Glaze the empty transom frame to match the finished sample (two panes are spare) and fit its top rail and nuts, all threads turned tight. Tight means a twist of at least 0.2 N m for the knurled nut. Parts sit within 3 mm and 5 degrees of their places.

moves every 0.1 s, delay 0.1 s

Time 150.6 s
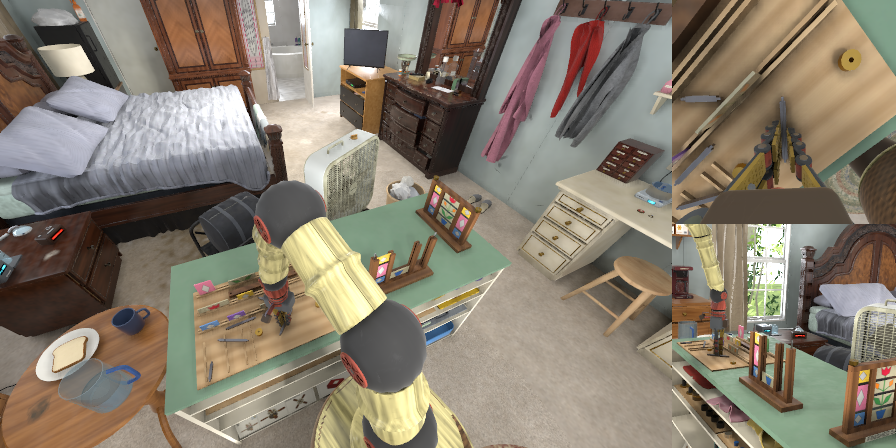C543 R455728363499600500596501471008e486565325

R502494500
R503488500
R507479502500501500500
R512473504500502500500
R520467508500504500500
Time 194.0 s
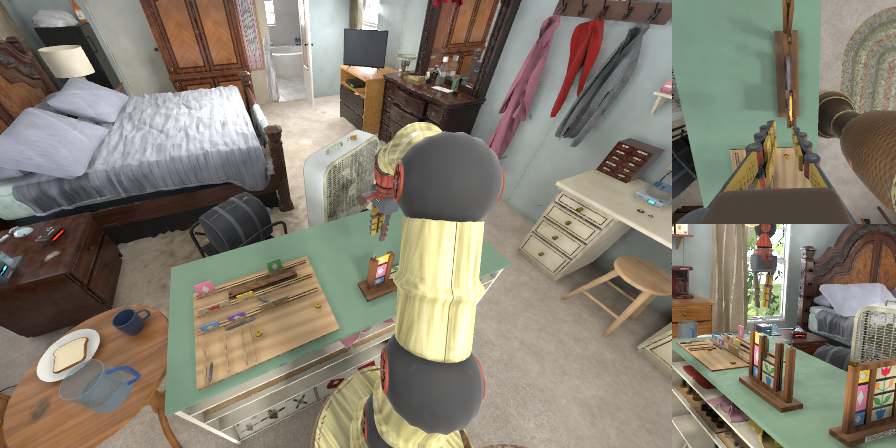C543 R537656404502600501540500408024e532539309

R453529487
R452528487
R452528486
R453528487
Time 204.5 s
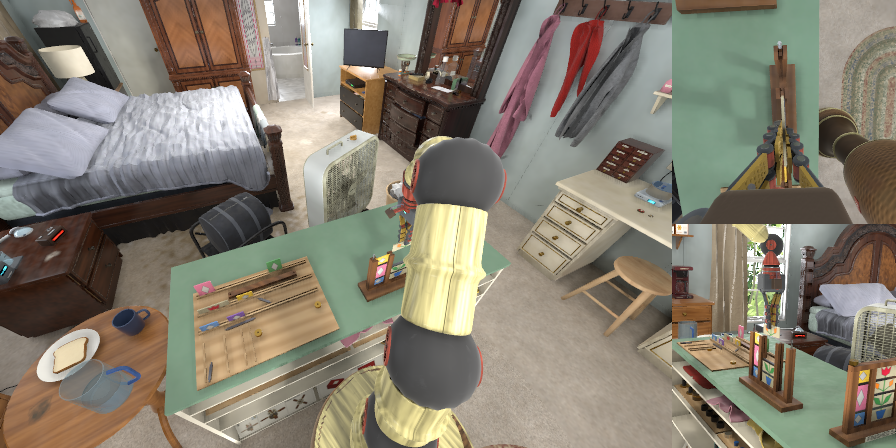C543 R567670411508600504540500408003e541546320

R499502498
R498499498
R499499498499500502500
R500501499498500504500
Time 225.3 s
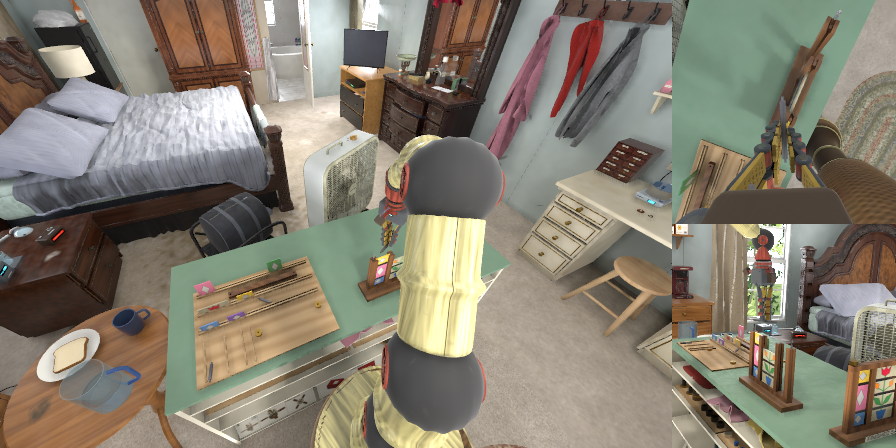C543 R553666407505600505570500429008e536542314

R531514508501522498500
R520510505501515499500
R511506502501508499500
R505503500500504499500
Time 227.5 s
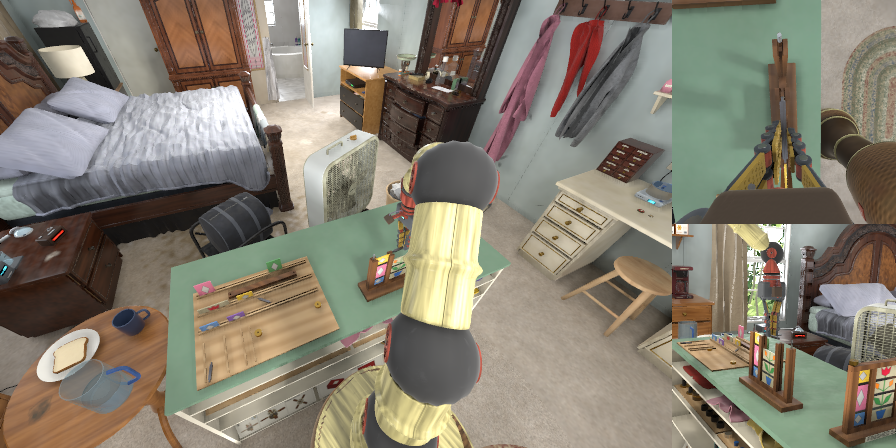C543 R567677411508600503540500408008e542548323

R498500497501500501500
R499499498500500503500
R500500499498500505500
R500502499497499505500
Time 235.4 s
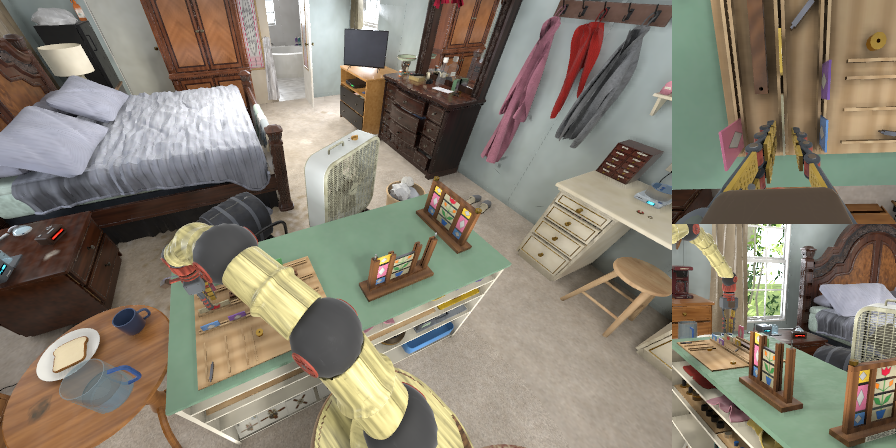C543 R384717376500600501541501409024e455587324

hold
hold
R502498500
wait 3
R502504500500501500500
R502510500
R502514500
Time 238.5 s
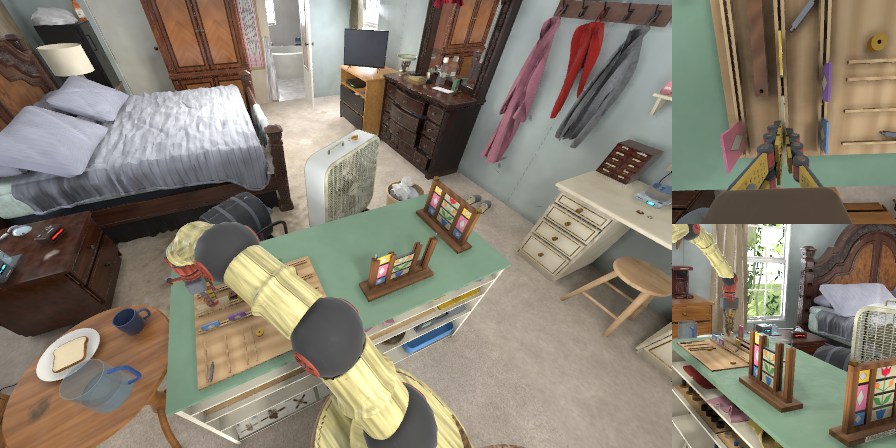C543 R385716376499600501540501408003e457585324

R532466506
R541472508
R550478509500500499500
R554481510
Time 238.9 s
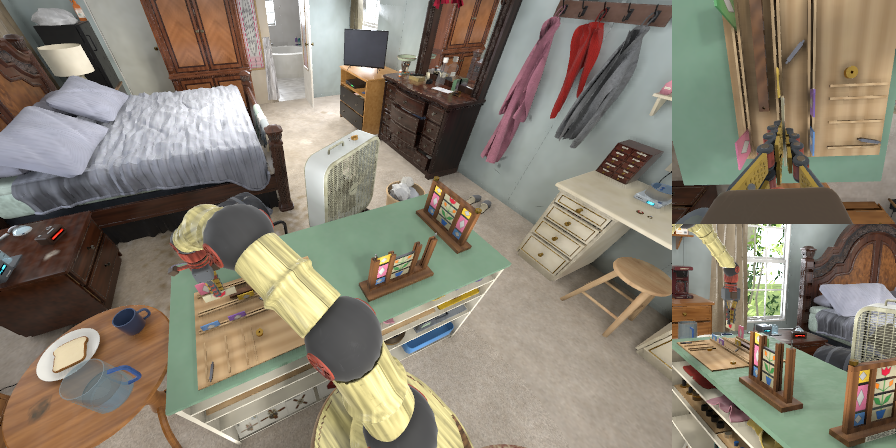C543 R397702378500600502540502408003e466573323

R556483510500500498500
R556483510
R556483510500500498500
R557483511
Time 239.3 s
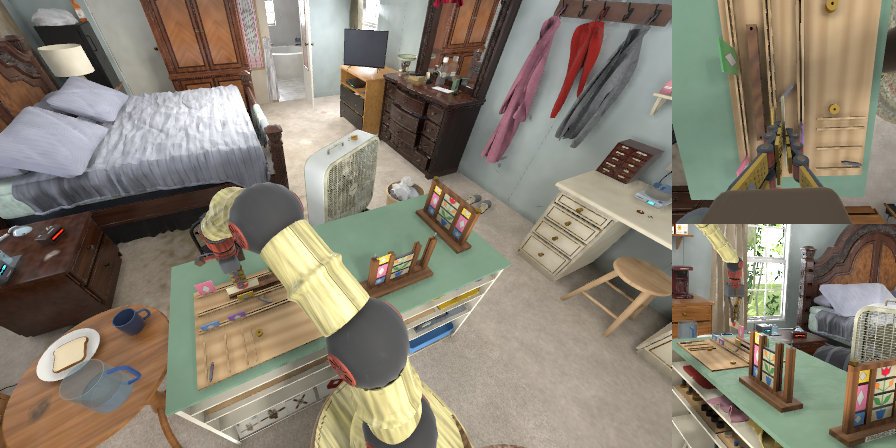C543 R419695383500600502540502408003e480562321

R557484511500500498500
R557484510
R556483510500500498500
R556483511
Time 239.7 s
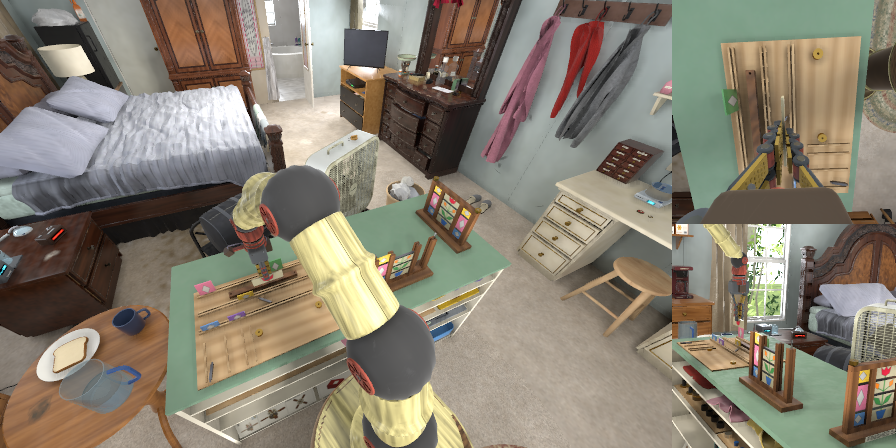C543 R443689387501600502540501408003e493554319

R556483511500500498500
R556483510
R556483510
R556483511500500498500
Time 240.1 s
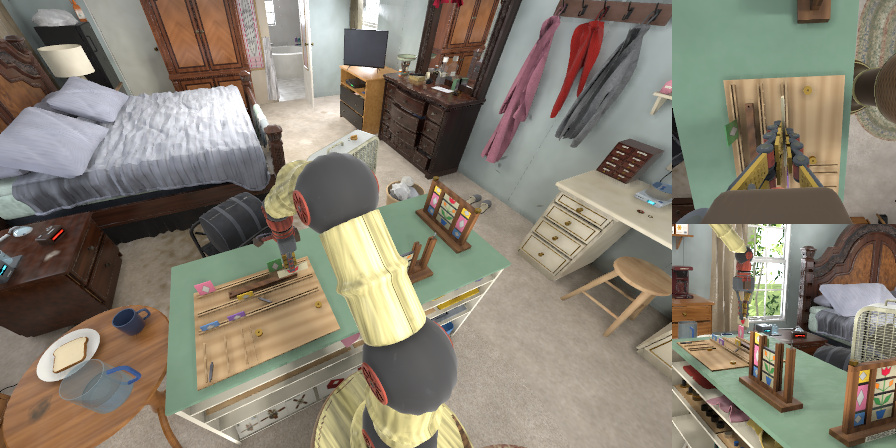C543 R466682391503600502540501408003e505548317

R556483511
R556483511
R556484510501500498500
R555483510
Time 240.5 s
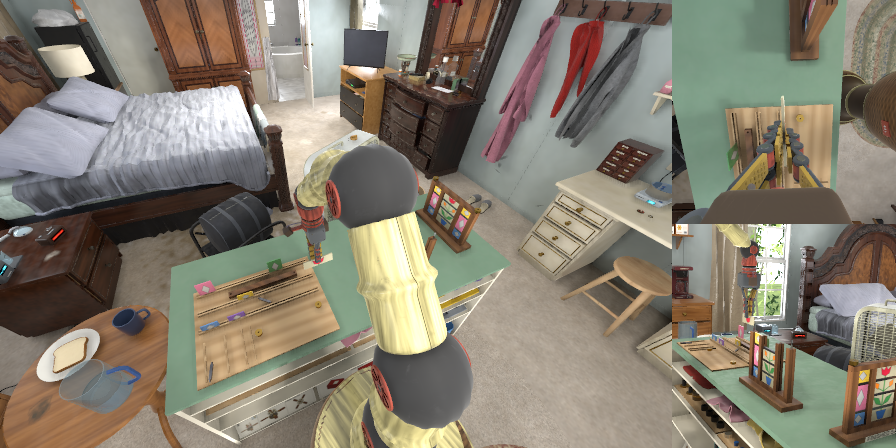C543 R489675396503600502540501408003e515544314

R555483510
R555483510500500498500
R556483510
R556483511
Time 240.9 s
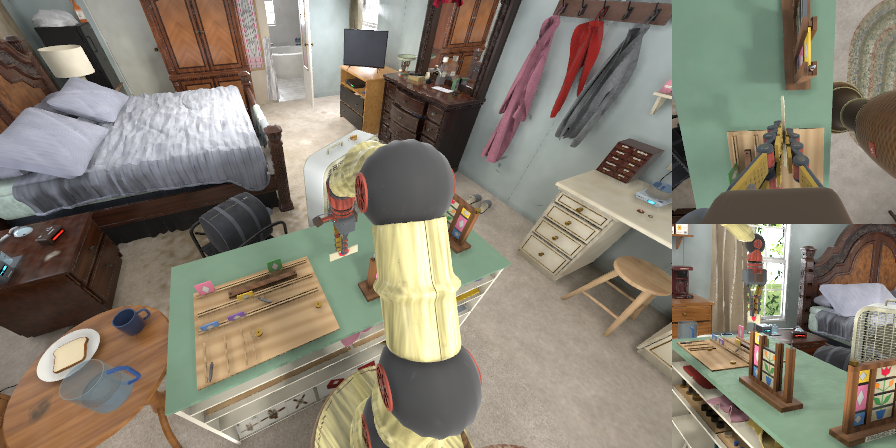C543 R512669400504600503540501408003e523542311

R555483511501500498500
R555484510
R555488509500500498500
R554493510500500498500
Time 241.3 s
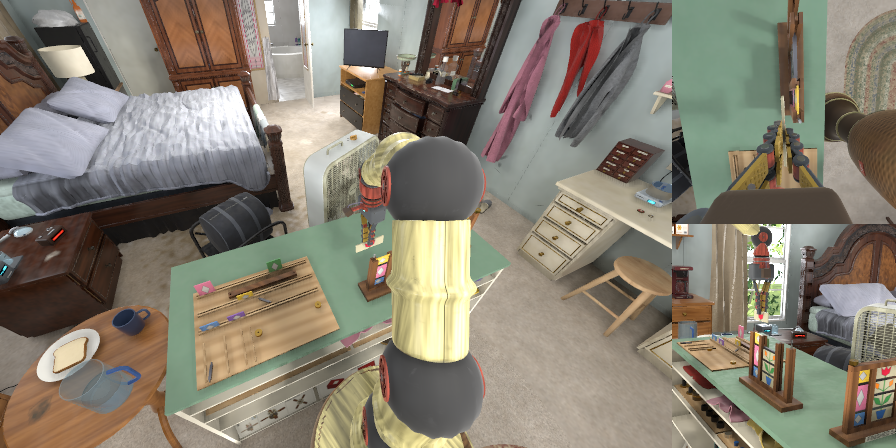C543 R535662405506600503540501408003e530541311

R552501510
R548507509501500498500
R540511507
R531512505
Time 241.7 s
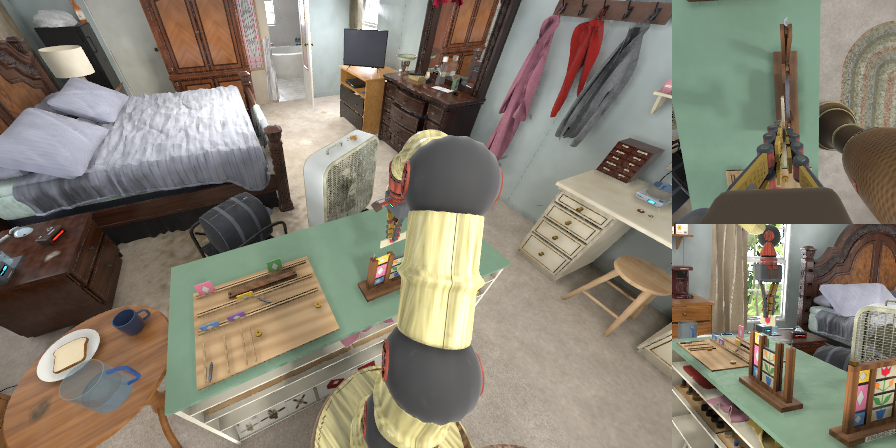C543 R557662409507600503540500408003e537543315

R521510503500500498500
R512507501
R505503500
hold
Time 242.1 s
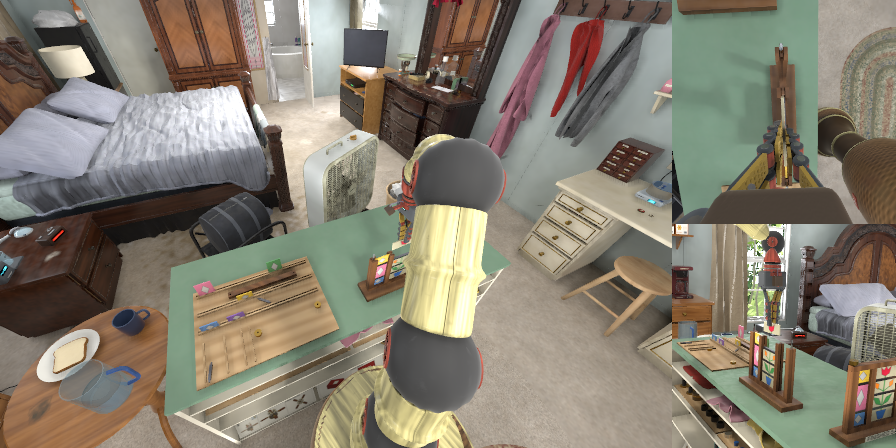C543 R566667411508600503540499408003e540545319

hold
hold
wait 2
R499498498
R499498497
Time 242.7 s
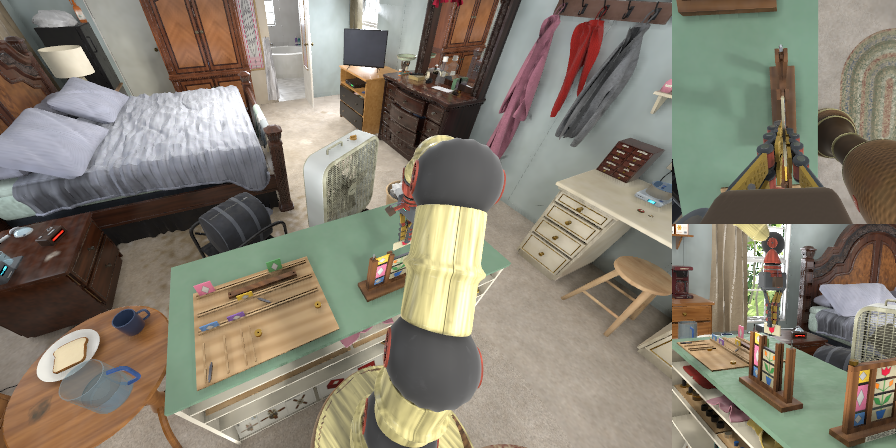C543 R567668411509600503540499408003e541546320

hold
hold
hold
hold
hold
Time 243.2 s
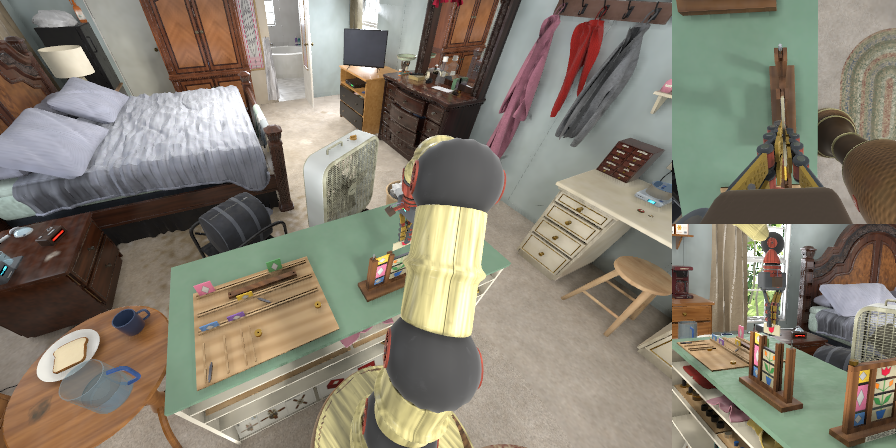C543 R567668411509600503540499408003e541545320

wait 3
R499498498
hold
hold
R500498498
hold
hold
R500501499501500501500
R501504499502500501500
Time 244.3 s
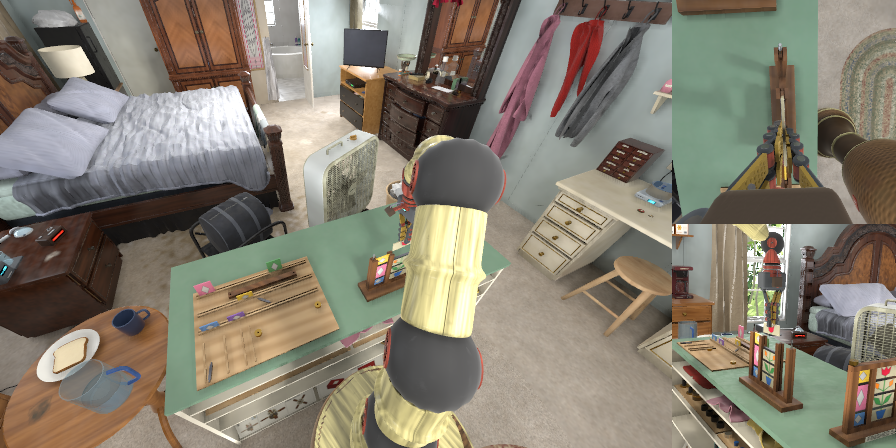C543 R566668411509600503540499408003e541545319

R501506498
R501505498
R500505498
R499505498
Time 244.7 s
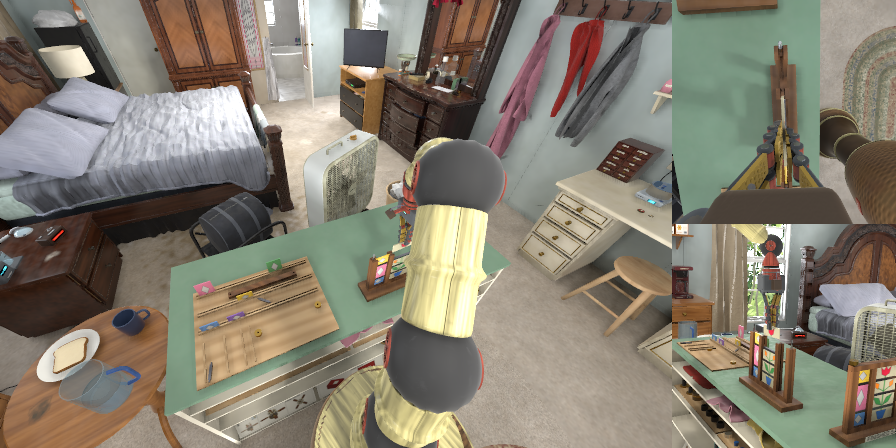C543 R567670411508600505540501408003e541546320

hold
R498500498
R499500498499500502500
R501501499498500504500
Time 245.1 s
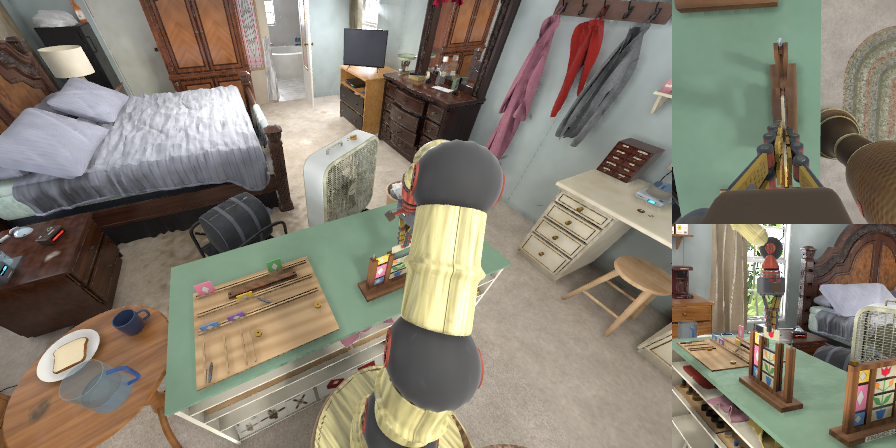C543 R566672411508600505540501408003e541546320

R501503499498500506500
R501504499498500505500
R501509499
R500515499
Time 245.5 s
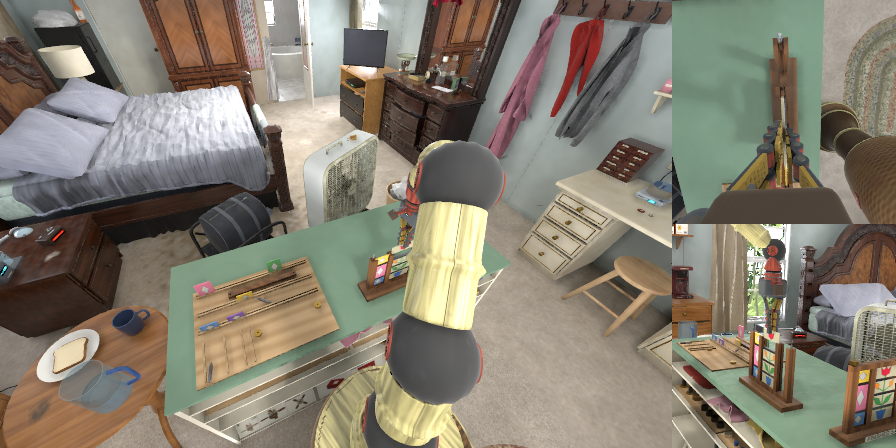C543 R567674411501600501540501408003e543548323

R500517499
R500514498
R500508498
hold
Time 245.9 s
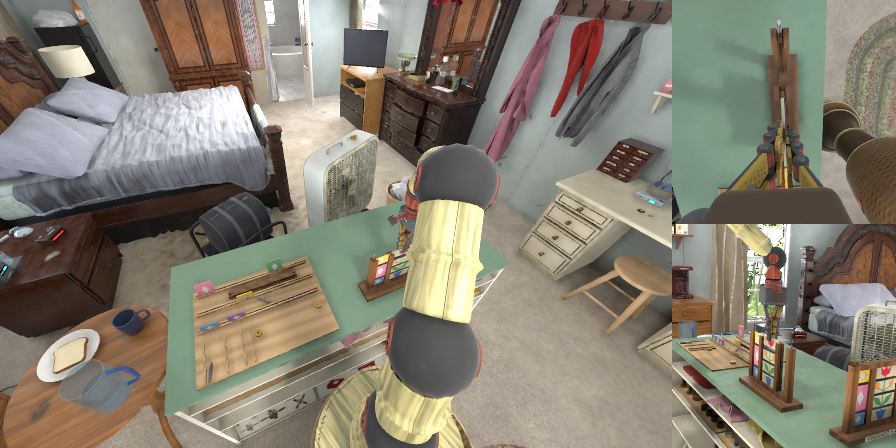C543 R567681411501600501540501408003e545551327

hold
hold
R500498499500500500518
hold
hold
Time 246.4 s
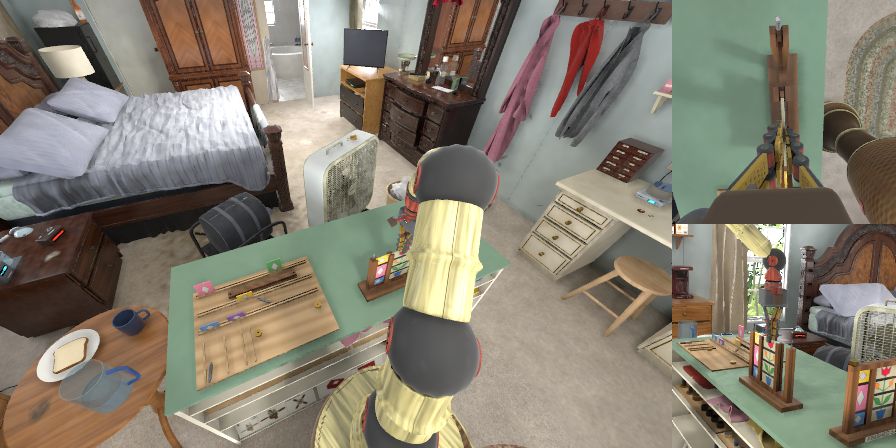C543 R567682411501600501540501408003e545551327

R500498498
hold
hold
hold
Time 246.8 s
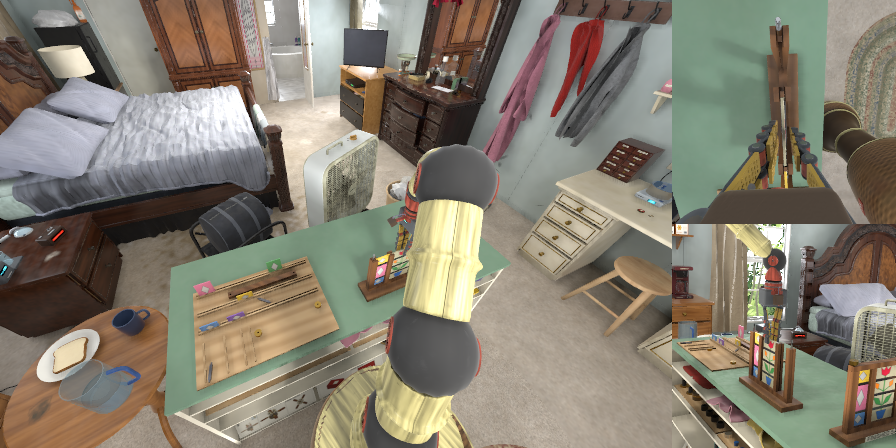C543 R567682411501600501540501408023e545551327

hold
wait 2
R500493498
R500487498
R500477499
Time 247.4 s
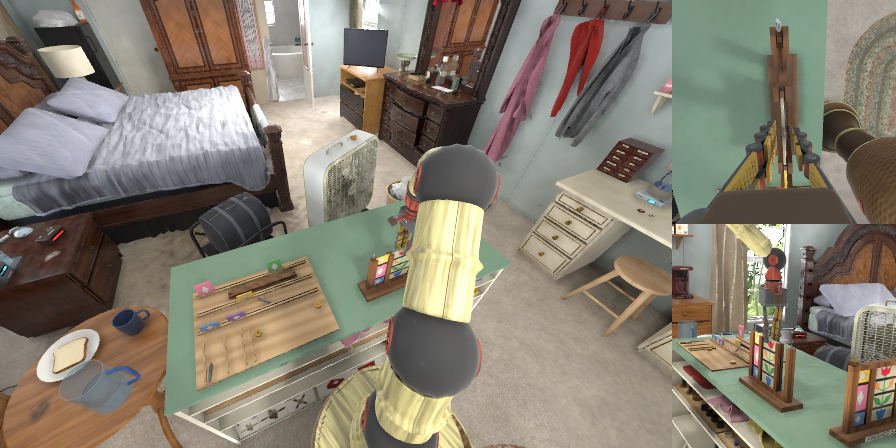C543 R567681411501600501540501408024e545551327

R499468498
R499456499
R499450498
R499447498
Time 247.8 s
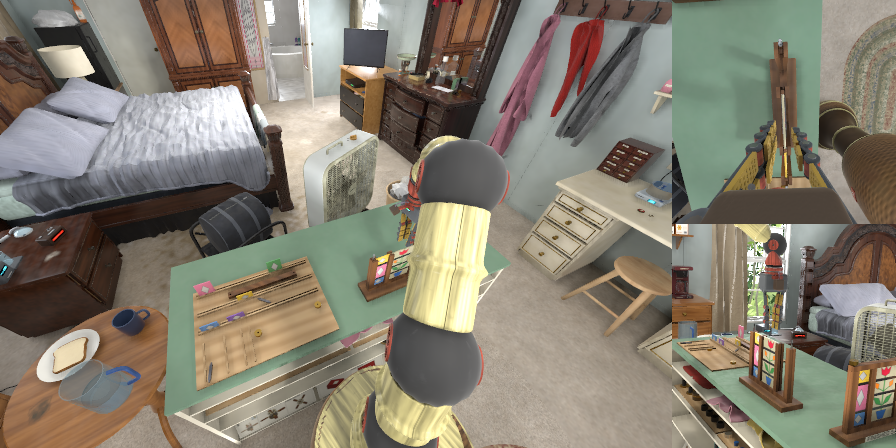C543 R567666411501600501540501408024e543547321

R496449497500498501500
R489458496500494501500
R481471493500491500500
R471487490499486499500
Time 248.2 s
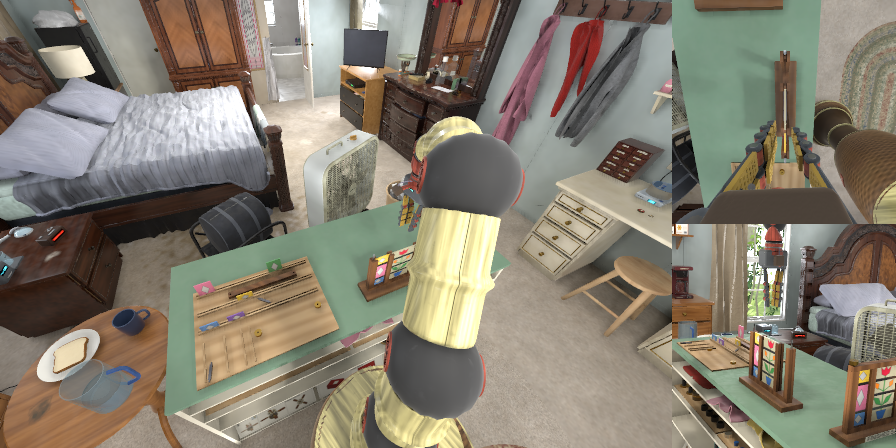C543 R564647410500600502545502411024e540541314

R463499487499482500500
R456510485500478500500
R453516483500476500500
R451518483500475500500
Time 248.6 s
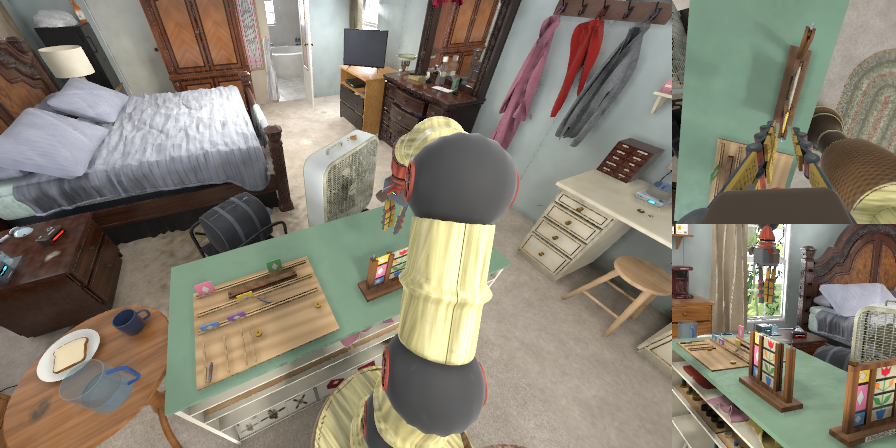C543 R548649405501600501568500426024e535538308

R451518483500475501500
R451518483500475501500
R451518483500475501500
R450519483500475501500
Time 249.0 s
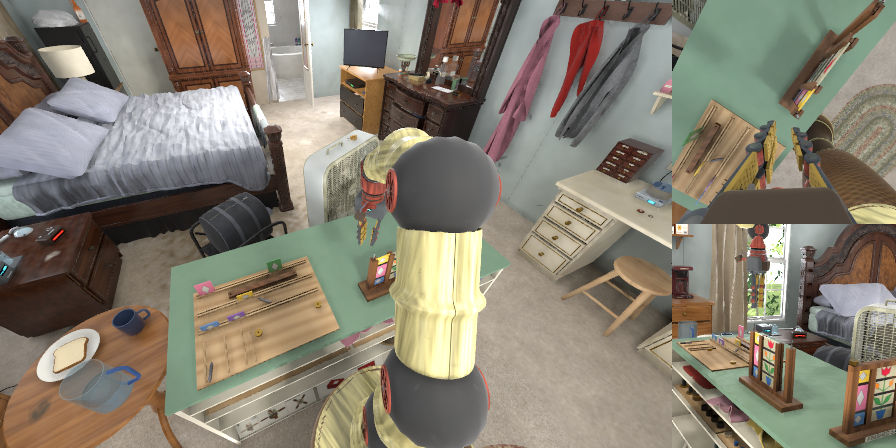C543 R527657399501600501590500456024e530538305

R450519483500476501500
R450519483500476501500
R451519483500475501500
R451518484500475501500
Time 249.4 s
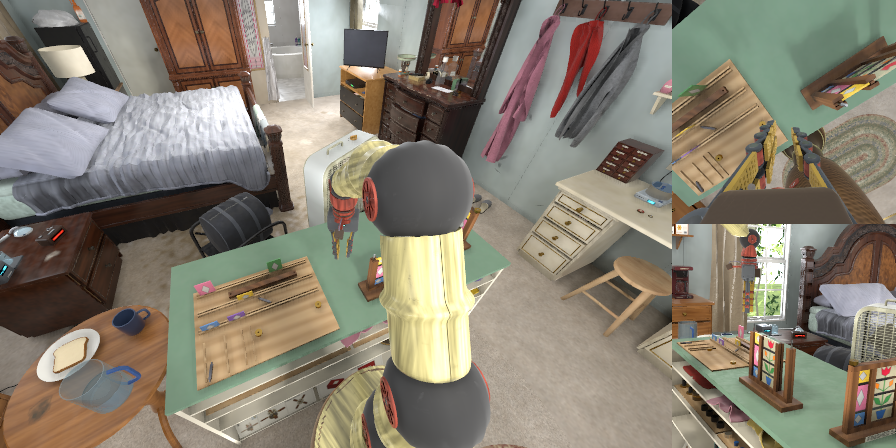C543 R506666392501600501600499491024e524539305

R451518484500475501500
R450519484500475501500
R450519483500475501500
R451519484500475501500
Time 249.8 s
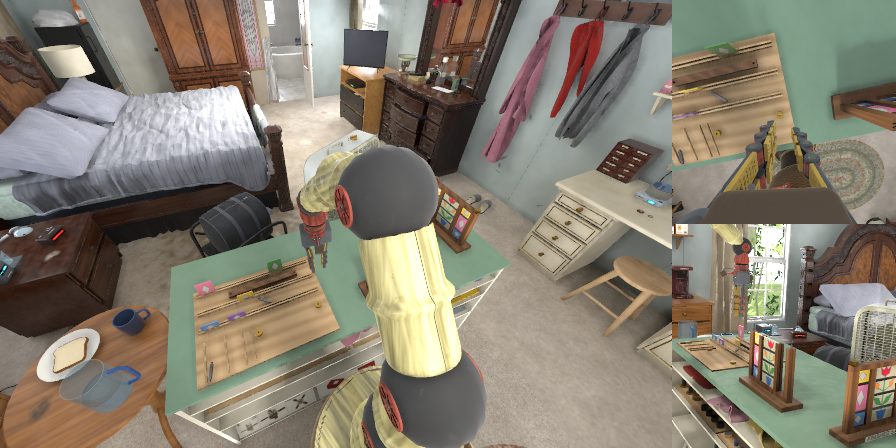C543 R484675386501600501596499528024e517541307

R451518484500475501500
R451518485500475501500
R451519484500475501500
R451519485500475501500
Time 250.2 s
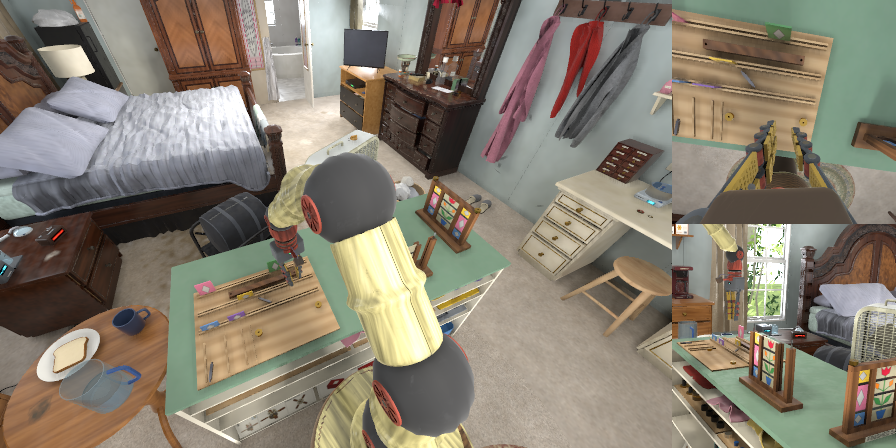C543 R463683379501600501579498561024e507545310

R451519485500475501500
R451519485500475501500
R451519485500475502500
R451519485500475502500
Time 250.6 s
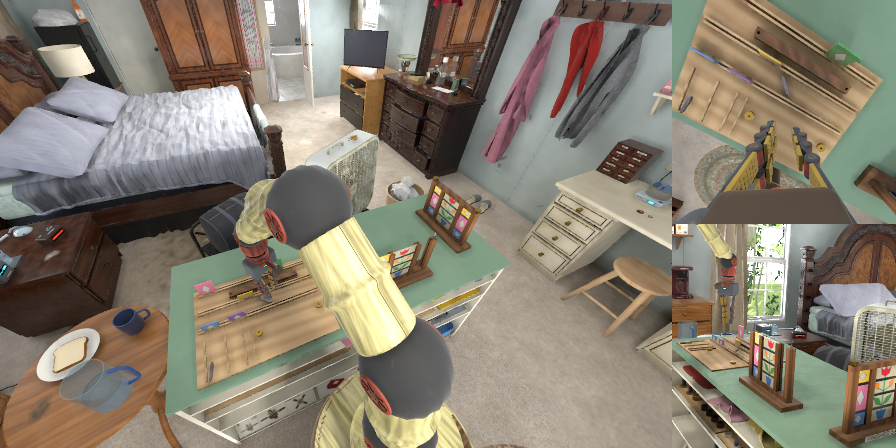C543 R442692373502600502552498585024e495551313

R452519485500475501500
R451518485500475501500
R451519486499475501500
R451519486499475502500
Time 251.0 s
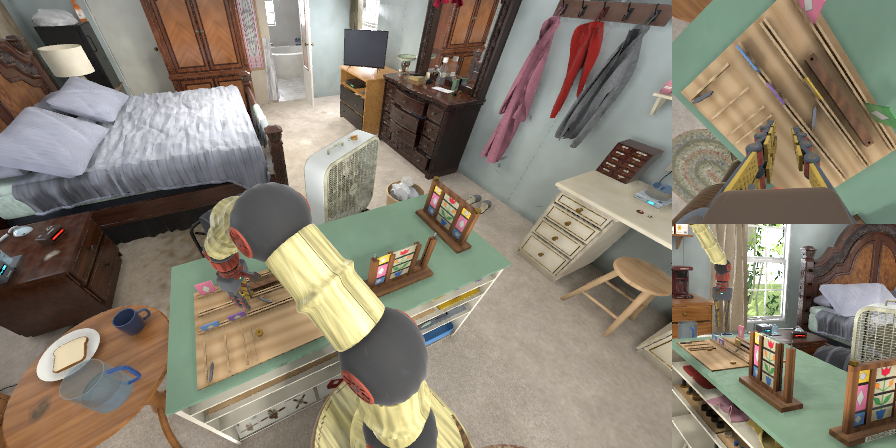C543 R421700366501600502517498598024e482558314

R452519486500476502500
R453517486500476502500
R455517486500477501500
R461515488500480501500
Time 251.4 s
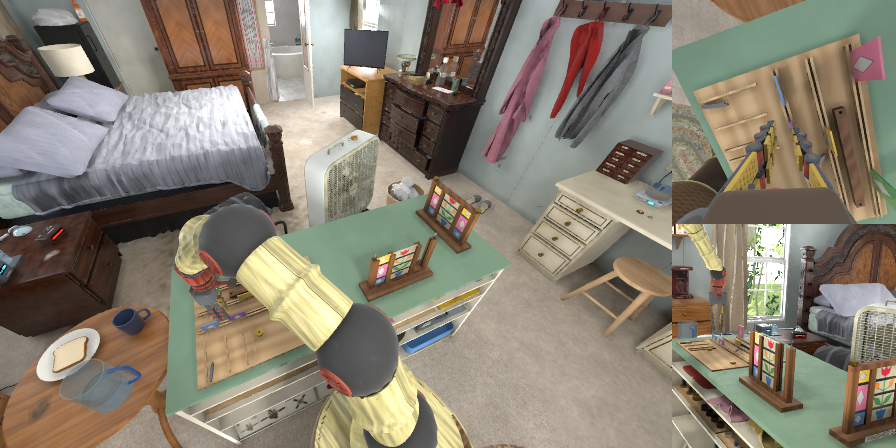C543 R401709360501600501481499598024e468568315

R469512491500484502500
R479506495500489502500
R487503497500493502500
R495500499
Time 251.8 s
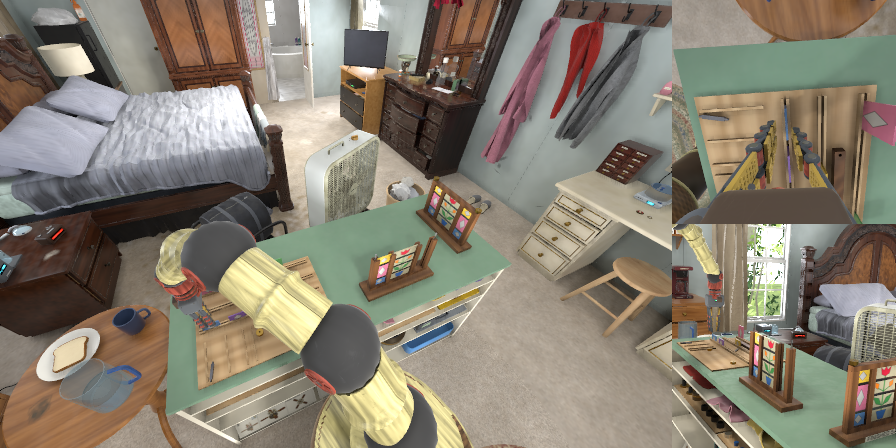C543 R389714357500600501461499592024e460576314

hold
R501498500
hold
hold
hold
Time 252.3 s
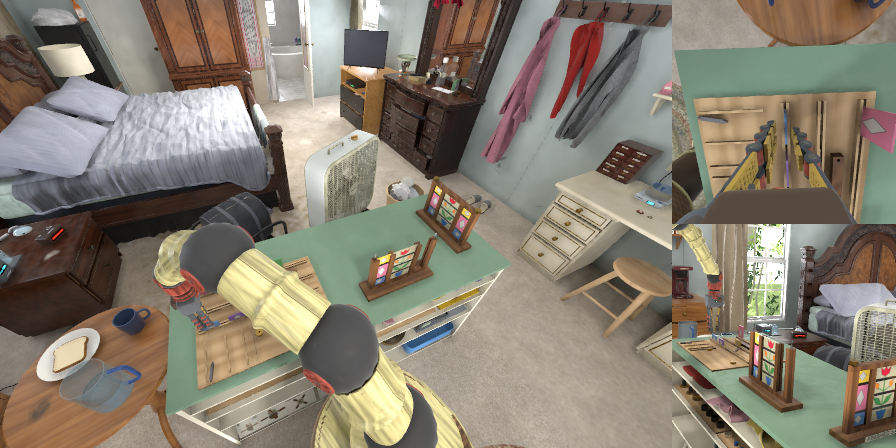C543 R388714356499600501460499592024e458577314

R502498501
R503498502
hold
hold
hold
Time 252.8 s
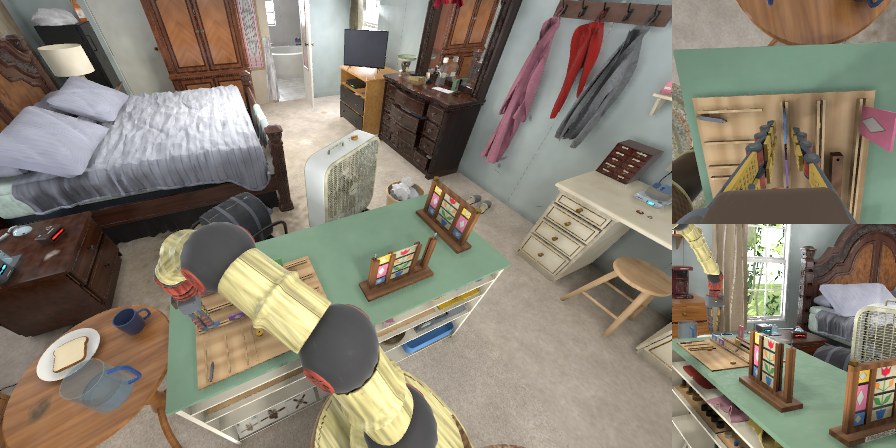C543 R388714357499600501460499592024e459577314

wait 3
R501505500
R501512501501500499500
R502516501
R501513500
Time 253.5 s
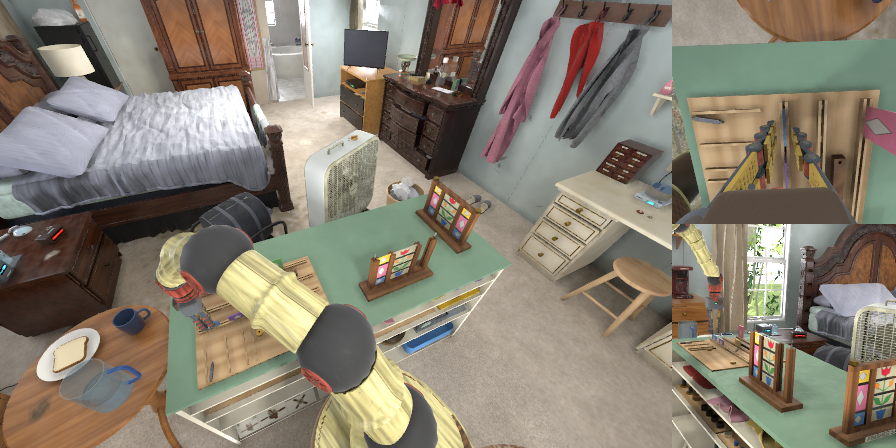C543 R388718357500600501460499592024e457579315

R502507500
R501500500
hold
R501498499500500500476
